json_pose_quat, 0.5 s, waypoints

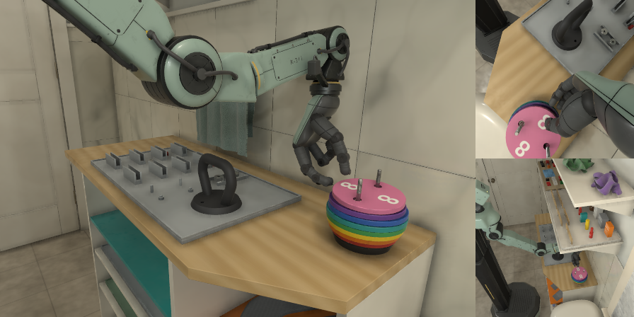R 697 34 127, 16 -66 -74, -30 68 -67, 29, tips 20 33 149, 30 79 149, 6 84 149, -13 48 79. Base. Camera 224 -427 345, 45 84 -29, 88 -47 1
{"arm": {"position": [0.697, 0.034, 0.127], "rotation": [0.017, -0.173, 0.916, -0.361], "gripper": 0.029, "thumb": [0.020, 0.033, 0.149], "index": [0.030, 0.079, 0.149], "middle": [0.006, 0.084, 0.149], "ring": [-0.013, 0.048, 0.079]}, "base": [0.000, 0.000, 0.000]}

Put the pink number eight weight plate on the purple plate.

{"arm": {"position": [0.693, 0.045, 0.133], "rotation": [0.016, -0.173, 0.916, -0.361], "gripper": 0.027, "thumb": [0.020, 0.034, 0.148], "index": [0.031, 0.078, 0.149], "middle": [0.008, 0.079, 0.149]}, "base": [0.000, 0.000, 0.001]}
